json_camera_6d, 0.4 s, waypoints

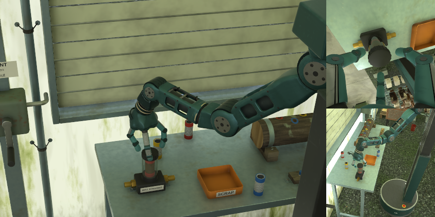R -45 137 1826, 16 88 44, 87 8 -49, 75, tips 0 -46 152, 40 23 153, -40 23 153. Base. Camera 1254, 2 -85 -53
{"arm": {"position": [-0.045, 0.137, 1.826], "rotation": [0.470, -0.462, 0.752, 0.867, 0.083, -0.491], "gripper": 0.075, "thumb": [0.000, -0.046, 0.152], "index": [0.040, 0.023, 0.153], "middle": [-0.040, 0.023, 0.153]}, "base": [0.000, 0.000, 0.000]}

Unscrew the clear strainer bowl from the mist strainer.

{"arm": {"position": [-0.045, 0.151, 1.835], "rotation": [0.472, -0.464, 0.750, 0.867, 0.090, -0.490], "gripper": 0.075, "thumb": [0.000, -0.046, 0.153], "index": [0.040, 0.023, 0.153], "middle": [-0.040, 0.023, 0.153]}, "base": [0.000, 0.000, 0.000]}
